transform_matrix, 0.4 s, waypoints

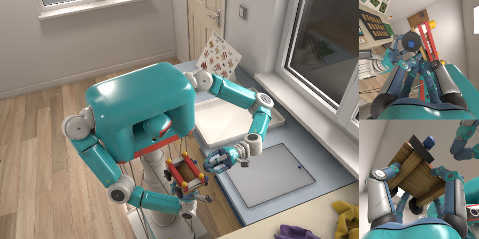R 384 0 363, -1 0 100, -100 0 -1, 93, tips 0 -53 123, 39 0 123, 0 53 123, -41 0 123. L 386 91 367, 0 -100 1, 39 1 92, 0, tips 0 6 123, 7 0 123, 0 -7 123, -7 0 123. Base. Camera 919 -254 1203, -66 31 -68, 48 88 -6
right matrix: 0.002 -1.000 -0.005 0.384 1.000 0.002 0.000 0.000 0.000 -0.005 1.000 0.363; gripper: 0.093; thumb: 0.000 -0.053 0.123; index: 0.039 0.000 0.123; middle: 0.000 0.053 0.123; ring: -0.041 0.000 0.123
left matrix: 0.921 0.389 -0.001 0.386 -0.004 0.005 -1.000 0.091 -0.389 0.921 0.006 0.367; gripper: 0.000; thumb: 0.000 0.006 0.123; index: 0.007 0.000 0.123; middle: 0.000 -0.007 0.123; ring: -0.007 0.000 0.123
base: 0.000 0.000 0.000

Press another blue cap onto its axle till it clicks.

right matrix: -0.001 -1.000 -0.005 0.384 1.000 -0.001 0.001 0.000 -0.001 -0.005 1.000 0.363; gripper: 0.078; thumb: 0.000 -0.012 0.114; index: -0.010 0.004 0.094; middle: 0.000 -0.002 0.103; ring: 0.008 0.004 0.093
left matrix: 0.920 0.392 0.005 0.342 0.005 0.001 -1.000 0.080 -0.392 0.920 -0.001 0.368; thumb: 0.000 0.000 0.119; index: -0.002 0.000 0.117; middle: 0.000 0.004 0.117; ring: 0.004 0.000 0.117
base: 0.000 0.000 0.001
